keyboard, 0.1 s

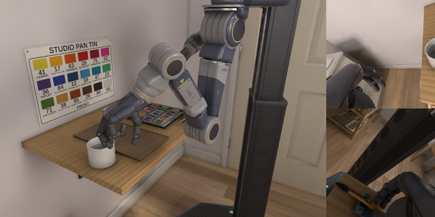R 138 466 1095, -2 100 -3, 81 0 -59, 7, tips 14 34 124, 23 56 126, 6 57 125, -10 43 56, -22 42 51. L -106 313 552, 0 100 0, 99 0 13, 44, tips 15 -17 124, 24 -76 125, 7 -77 126, -10 -40 66, -21 -39 59. Base. Camera 495, 0 37 93, 100 0 0

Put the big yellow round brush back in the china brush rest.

R> z3 thumb 0 -1 0 index 0 2 0 middle 0 2 0 L> x1
